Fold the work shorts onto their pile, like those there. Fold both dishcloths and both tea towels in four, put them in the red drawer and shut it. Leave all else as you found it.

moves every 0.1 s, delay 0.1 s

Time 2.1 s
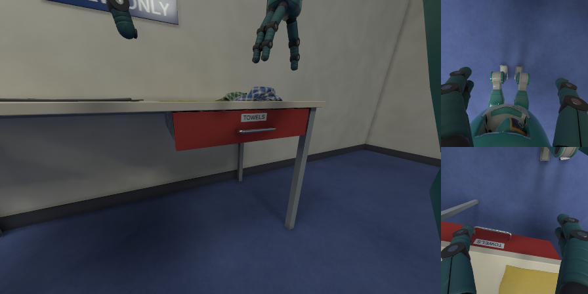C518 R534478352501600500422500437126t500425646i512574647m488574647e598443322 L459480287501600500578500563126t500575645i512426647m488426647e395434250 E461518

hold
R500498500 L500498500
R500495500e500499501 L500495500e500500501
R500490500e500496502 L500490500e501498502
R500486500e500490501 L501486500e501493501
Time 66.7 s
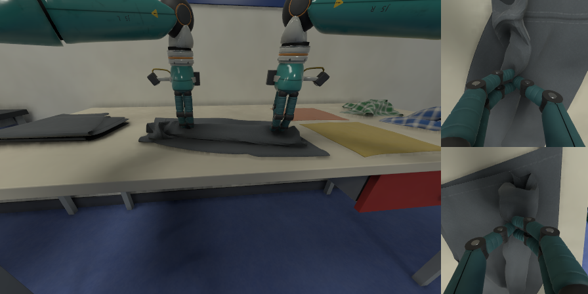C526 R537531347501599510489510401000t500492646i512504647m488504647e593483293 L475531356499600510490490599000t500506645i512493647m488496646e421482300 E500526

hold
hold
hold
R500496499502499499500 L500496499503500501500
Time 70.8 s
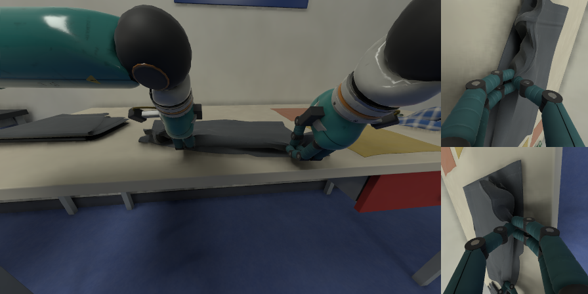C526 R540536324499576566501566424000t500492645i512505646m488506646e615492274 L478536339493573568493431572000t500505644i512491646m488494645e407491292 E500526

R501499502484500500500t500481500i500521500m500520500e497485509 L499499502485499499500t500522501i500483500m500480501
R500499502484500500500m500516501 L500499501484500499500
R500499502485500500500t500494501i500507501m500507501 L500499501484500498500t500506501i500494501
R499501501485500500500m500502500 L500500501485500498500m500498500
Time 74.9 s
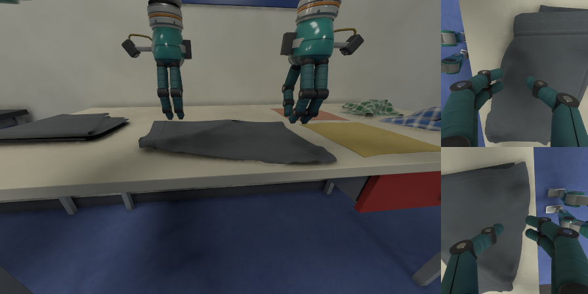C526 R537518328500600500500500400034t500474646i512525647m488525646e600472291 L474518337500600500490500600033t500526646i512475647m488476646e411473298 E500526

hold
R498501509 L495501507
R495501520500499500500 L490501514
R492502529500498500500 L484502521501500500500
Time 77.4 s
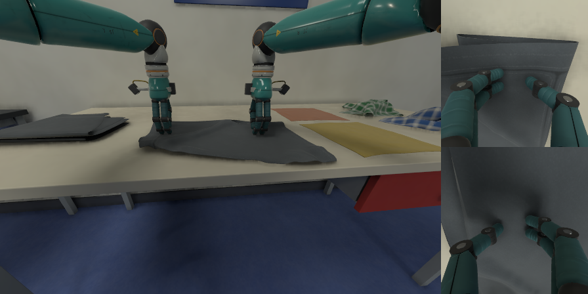C526 R528539366500600500511500401034t500474646i512525647m488525646e566478302 L455538367500600505490495599033t500526646i512475647m488476646e418478299 E500526

R499501506 L499501509
R499501507 L499501511i500501499
R499501508i500499499 L498501513
R499500508 L498500513
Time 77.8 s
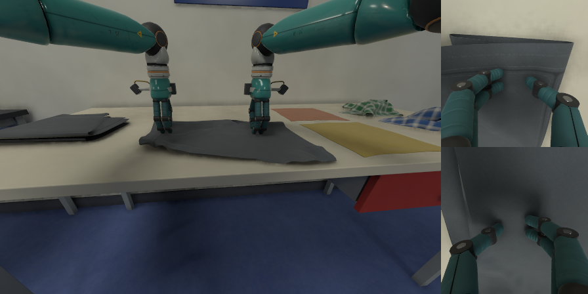C526 R528539369500600500511500401034t500474646i512525647m488525646e563477303 L455538370500600504490496599033t500526646i512475647m488476646e422478300 E500526

R499501508 L498500513i500501500
R499501507 L498500512
R499500505t500501499 L498500509
R500500504m500499500 L499501506
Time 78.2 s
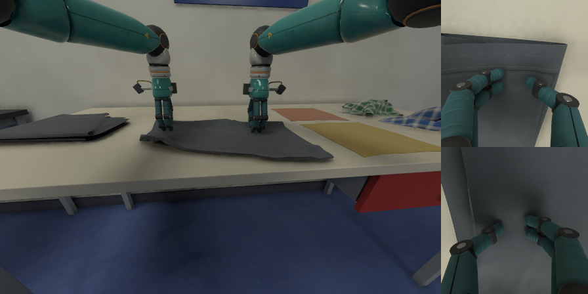C526 R528539372500600500511500401033t500474646i512524646m488525646e555476303 L454538376500600504490496599033t500525646i512476646m488476646e432476302 E500526

hold
Rt500499500
Ri500500501m500499501
Rt500499501
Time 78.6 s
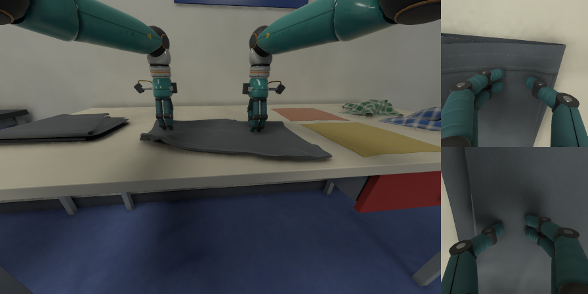C526 R528539373500600500511500401033t500475645i512524646m488525647e554475303 L454538377500600505490495599033t500525646i512476646m488476646e433475302 E500526

R500499501t500496501i500504501m500503501 L500499501t500504500i500497501m500497500
R500492500m500503500 L500491500t500505500
R500483500i500505500m500503499 L502483498i500497501
R500478499500498500500i500502500 L504479494500498500500t500501500i500498500
R500478498500496500500 L506479492500495500500
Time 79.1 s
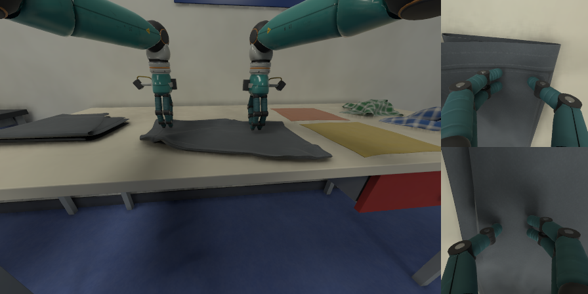C526 R528535373500600500511500401039t500472646i512528647m488527647e555473303 L454535377499600505490495599039t500530646i512473647m488473647e432474302 E500526

R500484498500492500500i500499500 L509485490500491500500
R500489498500487500500 L511490489499487500500
R500493497500485500500 L512494488499486499500
R500493497500486500500 L514494487499486499500
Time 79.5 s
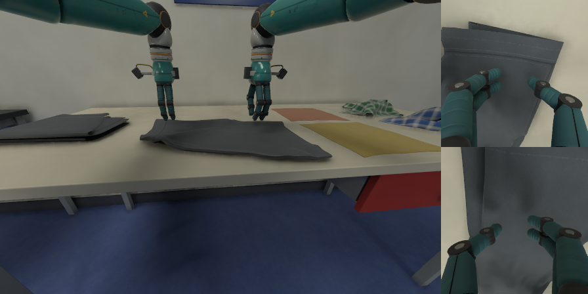C526 R528528372500600500523500403040t500471646i512528647m488528646e558470304 L458528372499600504477495597040t500529646i512472647m488473647e427472302 E500526

R500494496500486500500 L517495485499486500500
R499494496500486500500 L519495484500486500500
R500496495500486500500 L520495482499486499500
R500495494500486500500 L522496481499486499500
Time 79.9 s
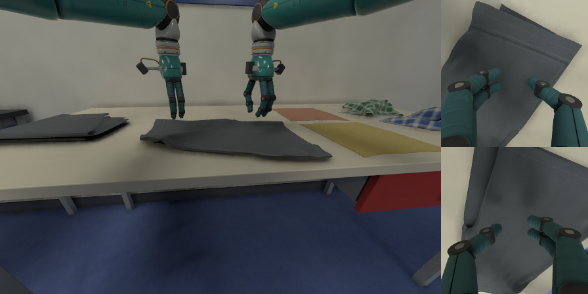C526 R527525370500600500546500411040t500471646i512528647m488528646e562469303 L466525365498600504454496589040t500529646i512472647m488473647e424472301 E500526

R500496493500486500500 L525497480499485499500
R500497493500486500500 L527497479499485499500
R499497493500486500500 L529497478499486500500
R499497493500486500500 L531498476499486500500
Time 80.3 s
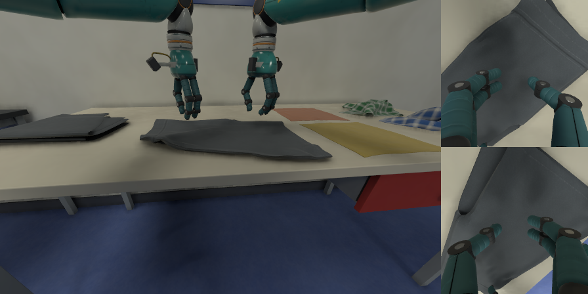C526 R527523367500600501565500424040t500471646i512528647m488528646e566469303 L477523356499600502435498576040t500529646i512472647m488473647e426473302 E500526

R499498492500486500500 L533498475500486499500
R499499491500486500500 L534498473500486499500
R499498490500486500500 L537498472499486499500
R499498490500486500500 L539498471499486499500
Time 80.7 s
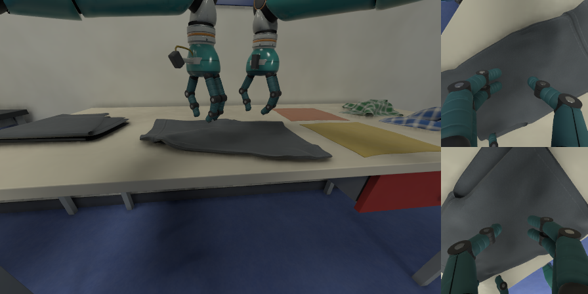C526 R527522363500600501580500439040t500471646i512528647m488528646e571469303 L492522344499600502421498561040t500529646i512472647m488473647e432475302 E500526

R499499490500485500500 L541499469499485499500e523498502
R500500490500486500500 L541500469499486500500e525496501
R500500492500490500500 L532500476499489500500
R500500494499493500500 L522500484499493499500
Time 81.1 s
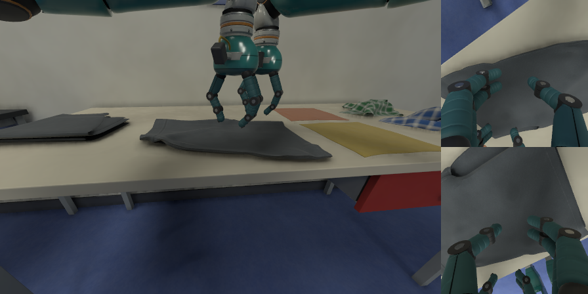C526 R526522360500600501590500456040t500471646i512528647m488528646e574469302 L508522332499600500411499545040t500529646i512472647m488473647e440474303 E500526

R499500497 L510501492500497499500
L503500498500499500500
L500500500
hold
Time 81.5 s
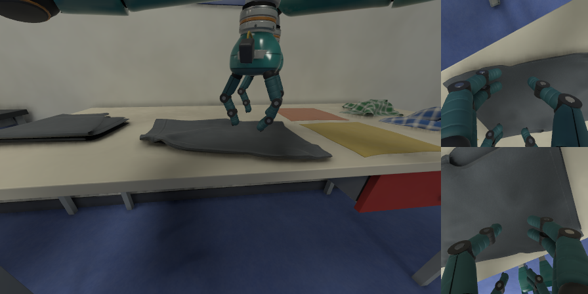C526 R527522358500600500592500462040t500471646i512528647m488528646e575469302 L514522328500600500408500538040t500529646i512472647m488473647e444475303 E500526

B500500501
B503500508
B510499521
B517499536
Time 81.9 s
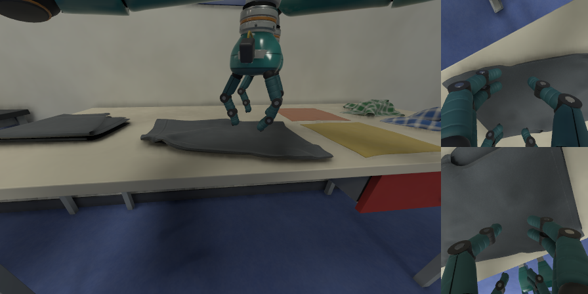C526 R526522358500600500592500462040t500471646i512528647m488528646e575469302 L514522328500600500408500538040t500529646i512472647m488473647e444475303 E500526

B523500548
R499501501500500500500 B528500558
R499500500 B531500566
B533500571
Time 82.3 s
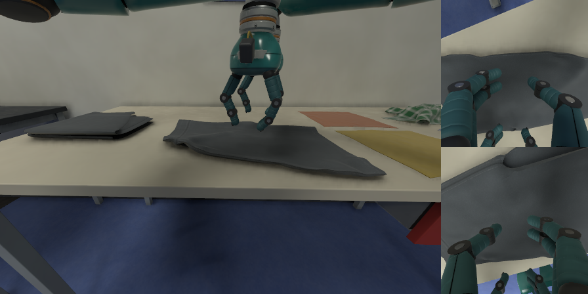C526 R526522358500600500592500462040t500471646i512528647m488528646e572469306 L514522328500600500408500538040t500529646i512472647m488473647e442475303 E500526

B533500571
B532500567
B529500561
B524500553
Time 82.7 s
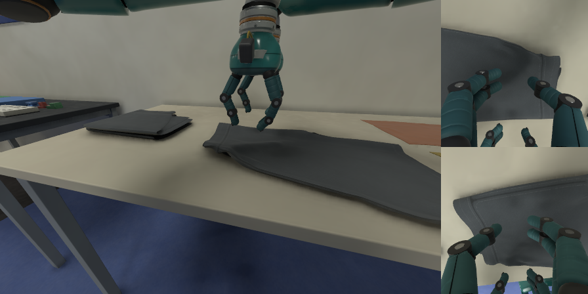C526 R526522358500600500592500462040t500471646i512528647m488528646e575469302 L514522328500600500408500538040t500529646i512472647m488473647e444475302 E500526

B518500540
B513500527
B506499512
hold
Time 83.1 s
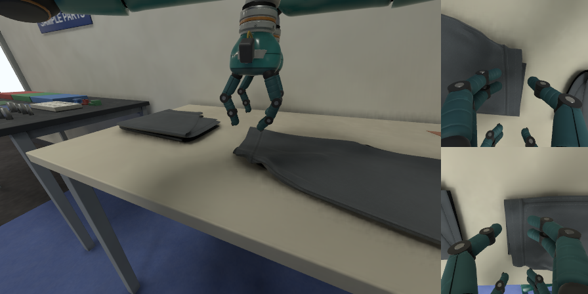C526 R526522358500600500592500462040t500471646i512528647m488528646e575469301 L514522328500600500408500538040t500529646i512472647m488473647e444475302 E500526

hold
hold
hold
hold
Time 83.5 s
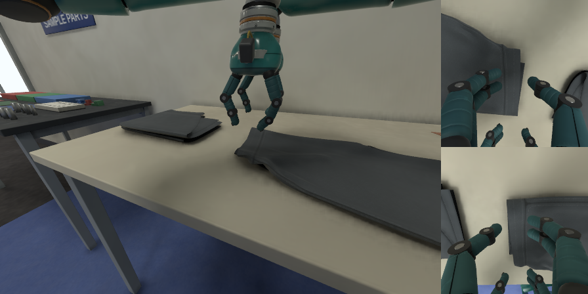C526 R526522358500600500592500462040t500471646i512528647m488528646e575469302 L514522328500600500408500538040t500529646i512472647m488473647e444475303 E500526

L500500500
hold
hold
R500504501500500499500 L500505502500500499500
R500510502499500498500 L501510504499500498500
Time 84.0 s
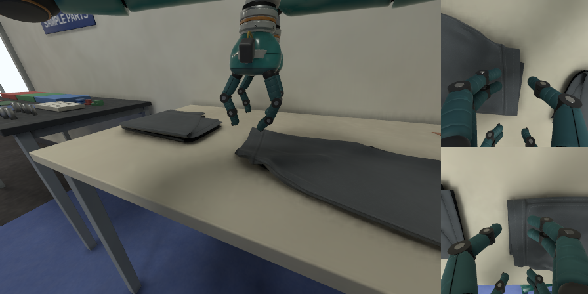C526 R526522358500600500592500462040t500471646i512528647m488528646e575470302 L514522328500600500408500539040t500529646i512472647m488473647e444475303 E500526

R500516503498500497500 L501515505498500496500
R501518503498500496500 L502519506498500495500
R500520502498500495500 L501520505499500495500
R500521502498501495500 L501520503499500496500
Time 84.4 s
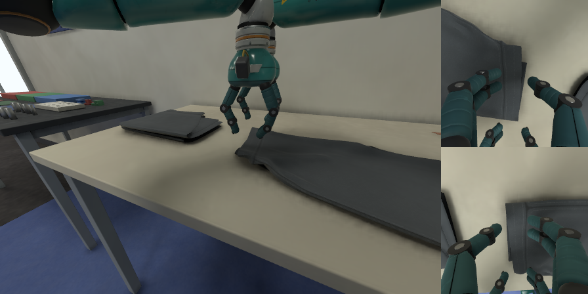C526 R527528359505600498592495462040t500471646i512528647m488528646e571472302 L515528330505600497408506538040t500529646i512472647m488473647e443479302 E500526

R500521501 L500520502499500497500
R500520500500500499500 L500520501
R501516500 L500515500
R500510500 L500510499
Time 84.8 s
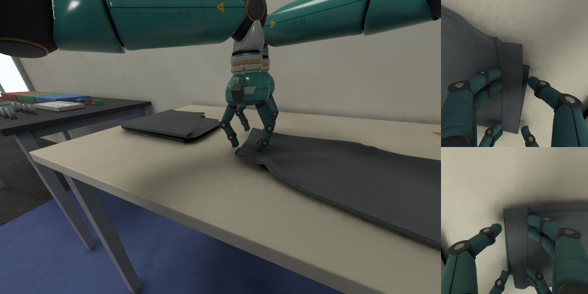C526 R527538359509599496592490461040t500471646i512528647m488528646e567476302 L515538331509599496408510538040t500529646i512472647m488473647e442485301 E500526

R499505500
R500502500i500500499 L500502500
Rm500499500 Lm500499500
hold
Rt500505499i500496500m500496500 Lt500496500i500505500m500504500
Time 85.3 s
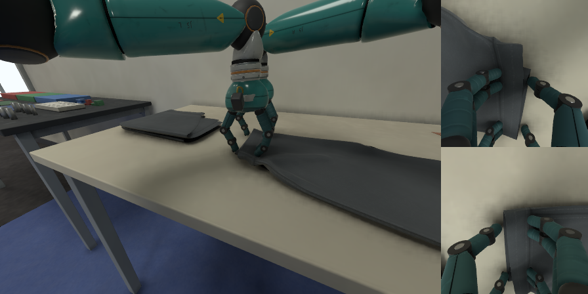C526 R527540359510599496592490461040t500471646i512528646m488528646e566477302 L515539331510599496408510538040t500529645i512472647m488473646e442485301 E500526

R501502500t500506500 L501503500t500495500
R502502499m500496500 L503503499i500506500m500504500
R502502499500500499500t500505500i500496500m500496500 L503503499499500499500t500495500i500506499m500505500
R502502500t500505500i500496500m500496500 L502503499t500495500i500506500m500504500
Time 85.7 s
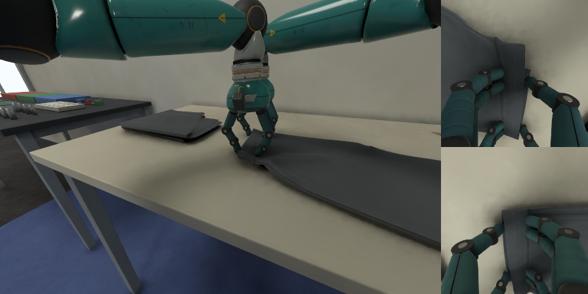C526 R528540359510599496592489461031t500477646i512525646m488525646e567477302 L516539330510599496408510538032t500525645i512476647m488476646e442485301 E500526

R503502499499500500500t500505500i500496501m500496501 L502503499t500495500i500505500m500504500
R503502499499500500500t500505500i500496500m500496500 L503503499t500495500i500505500m500504500
R503502499t500505500i500496500m500496500 L503503499500500499500t500495500i500506500m500504500
R503503499500500499500t500505500i500495500m500495500 L503503499t500495500i500506500m500504501
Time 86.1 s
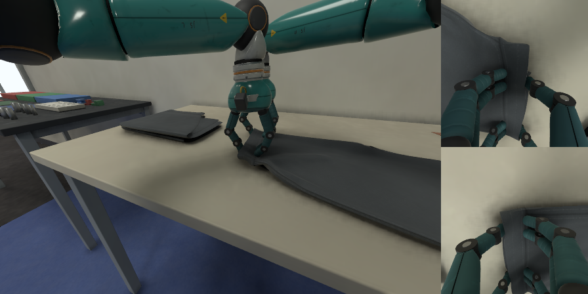C526 R529540359511599495592488462021t500482646i512521646m488521646e567477302 L517539330511599496408512538023t500521646i512481647m488481646e443486301 E500526

R504503499t500506500 L503504499499500499500t500494500i500506500m500504501
R504503499499500499500t500506499i500496500m500496500 L503504499t500494500i500506500m500504501
R504503499t500506499i500495500m500495500 L503504499t500494500i500506500m500505500
R504503499t500501499 L503504499t500493500i500506500m500505500
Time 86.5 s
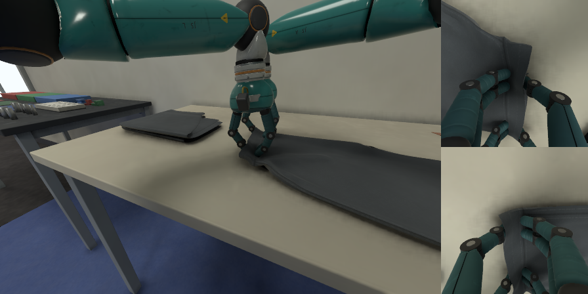C526 R530540358512599495591487462013t500487646i512517646m488517646e568477302 L518539330513599495409514538013t500516646i512486647m488486647e443486301 E500526

R504504499i500495500m500495500 L502504499500500500500t500493499i500506500m500505500
R503504499i500495500m500495500 L501505499t500497499i500506500m500505500
Ri500495500m500495500 L500505500499500500500i500507500m500505500
R502504500t500499500i500495500m500495500 L500505500i500502499m500506500
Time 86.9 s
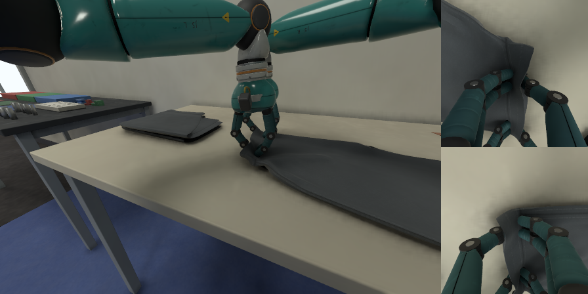C526 R531539358512599495591487462009t500487645i512512647m488512647e569477302 L519539329513599495409514538007t500515647i512491648m488490647e444486301 E500526

Ri500494500m500494500 Lm500506500
Ri500494499m500494499 Lt500495498i500504499m500502499
Rt500499500i500493499m500493499 Lt500485494i500512496m500509496
Ri500493499m500493499 Lt500475487i500519491m500517491
Ri500498499 Lt500469482i500524487m500522488
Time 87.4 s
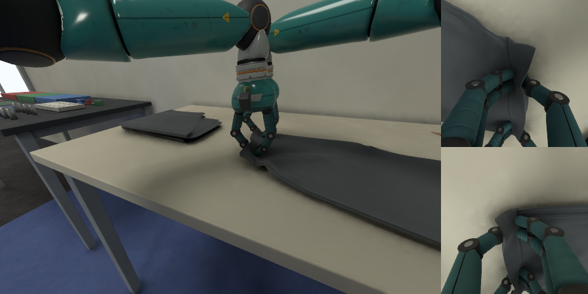C526 R531539358513599495591486462007t500484645i512508647m488508647e569476302 L519539329514599495409515538005t500514646i512493647m488492647e444486301 E500526

R501503500500500501500t500506498i500495497m500495497 L500503500501500502500
R503498500502500504500t500517493i500487493m500487493 L502499499502500505500
R506491499503500508500t500525487i500480489m500481489 L505492498503500508500
R510484497504500510500t500525486i500479489m500481489 L509485496504499511500
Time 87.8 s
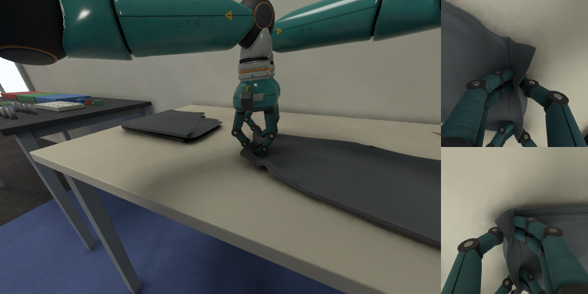C526 R531539357510599496592489462001t500487644i512505646m488505646e572476302 L520538329511599496409511539002t500512645i512494646m488493646e445485301 E500526

R512480495505500510500m500481490 L512482494504500511500t500472484
R514480494504500509500i500481490 L513482494503500509500
R515481495503500508500 L514483494503500508500
R516482495503500507500 L515483493503500507500
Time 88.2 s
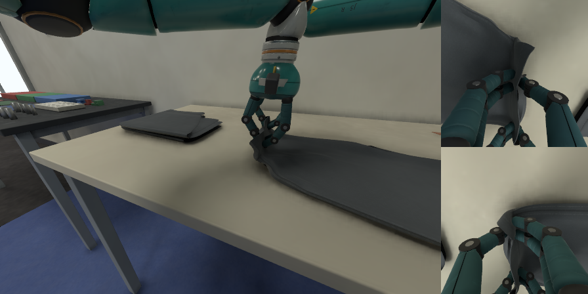C526 R536531355496600502592504462000t500488644i512504645m488504645e587475298 L524531327496600502408496539001t500512645i512494646m488493646e456478301 E500526

R515486495502500506500 L514486493502500506500
R512490496501500504500 L511491495502500504500
R507495498501500502500 L506495497501500502500
R503498499
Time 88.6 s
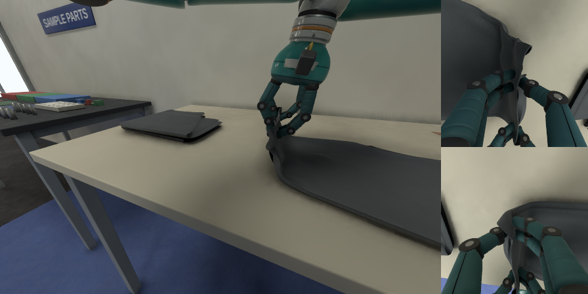C526 R542525353487599505591514462000t500488644i512504645m488504645e597473293 L530525324487599506409486538001t500512645i512494646m488494646e467472299 E500526

R501499500
hold
hold
R506493498501501503500 L506493497501500503500
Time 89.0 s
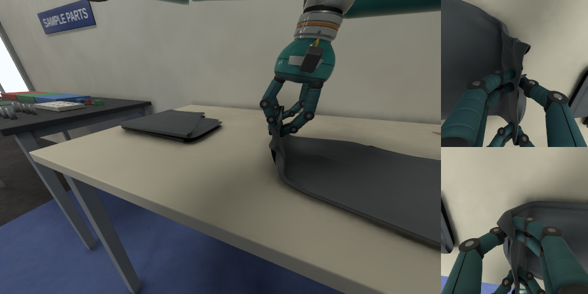C526 R542524353487599506591515462000t500488644i512504645m488504645e598473293 L530524324487599506409485538001t500512645i512494646m488494646e467472299 E500526

R512486496502501505500 L512486494502500506500
R515482494503500506500 L515483493503500506500e525478491
R514484495503500506500 L513485494502500505500
R508490498 L507490496501500503500
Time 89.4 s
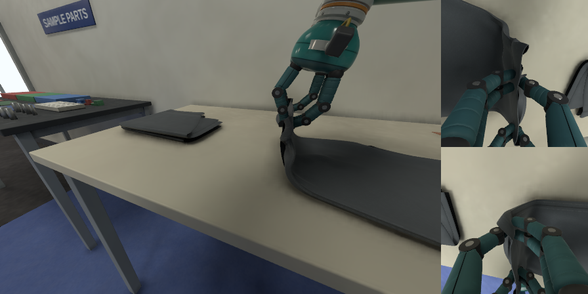C526 R547518351479597509590522462000t500488644i512504645m488503645e604472289 L535519322479597509410478538001t500512645i512494646m488494646e474466296 E500526

R502497499500500501500 L502497498
hold
hold
hold
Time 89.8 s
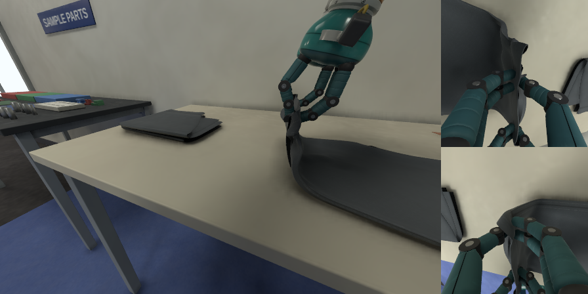C526 R548517350478597509589524462000t500488644i512504645m488503645e607471287 L536517322478597509411476538001t500512645i512494646m488494645e478463294 E500526

B499499500
B498496500
B497492500
B495488500
B493483500
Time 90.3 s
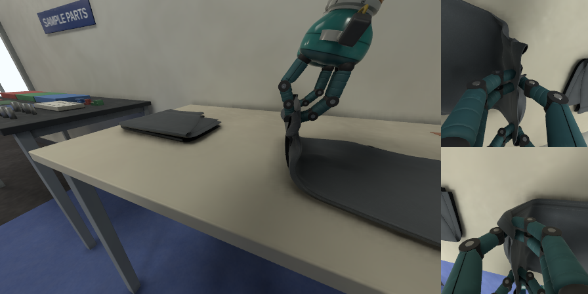C526 R548517350478597509589524462000t500488644i512504645m488503645e608471286 L536517322478597509411476538001t500512645i512494646m488494645e479463294 E500526

B491480500
B490476500
B489473500
B488471500
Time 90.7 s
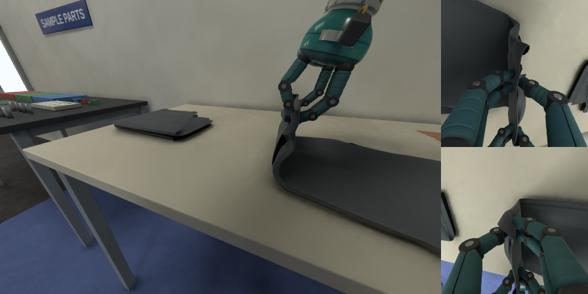C526 R548517350478597509589524462000t500488644i512504645m488503645e607471287 L536517322478597509411476538001t500512645i512494646m488494645e478464294 E500526

B486469500
B485466500
R501500500 B485464500
B485463500
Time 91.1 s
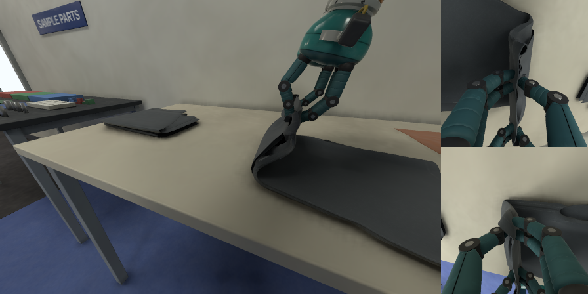C526 R548517350478597509589524462000t500488644i512504645m488503645e609471286 L536517322478597509411476538001t500512645i512494646m488494645e480464294 E500526

B484463501
B484463501
B485464500
B485464500
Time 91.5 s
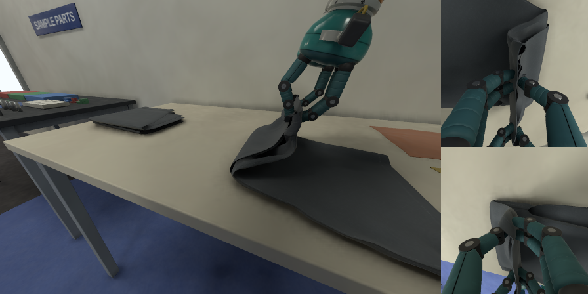C526 R548517350478597509589524462000t500488644i512504645m488503645e607471287 L536517322478597509411476538001t500512645i512494646m488494645e478464294 E500526

B485465500
B486467500
B487470500
B488473500
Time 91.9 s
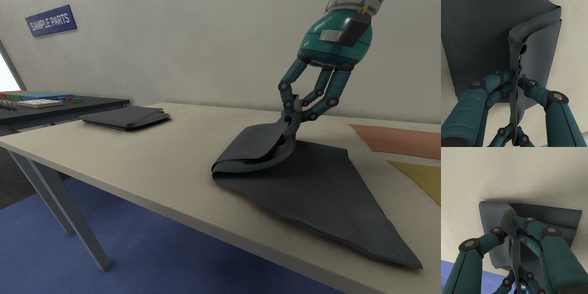C526 R548517350477597509589524462000t500488644i512504645m488503645e608471286 L536517322478597509411476538001t500512645i512494646m488494645e479464294 E500526

B490476500
B491478500
B492482500
B494486500
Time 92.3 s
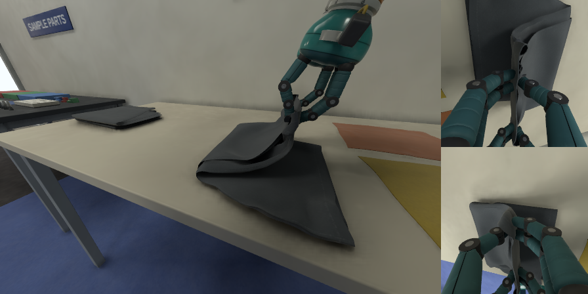C526 R548517350478597509589524462000t500488644i512504645m488503645e607471287 L536517322478597509411476538001t500512645i512494646m488494645e477464294 E500526

R499500501500500500500 B496490500
R499500501 B498494500
hold
hold
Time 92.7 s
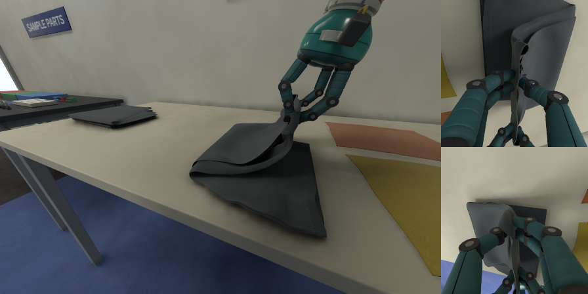C526 R548517350477597509589525462000t500488644i512504645m488503645e607471287 L536517322478597509411476538001t500512645i512494646m488494645e477464294 E500526

hold
hold
hold
R501500500 L501500500
